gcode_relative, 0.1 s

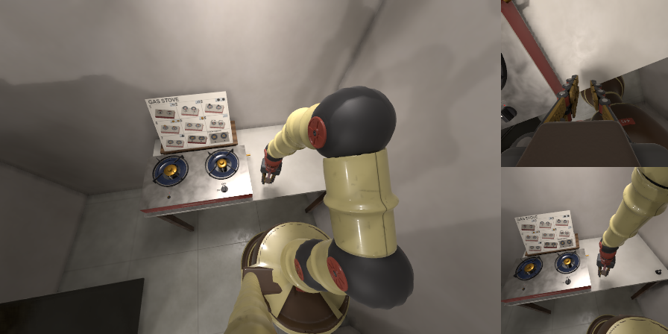R 417 109 127, 0 1 -100, -19 -98 -1, 25. Base. Camera 41 195 956, 48 1 -88, 3 -100 0

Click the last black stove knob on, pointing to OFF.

G91 G1 X4.8 Y-27.3 Z-3.7 A-0.1 B0.1 C-2.6 S25.2
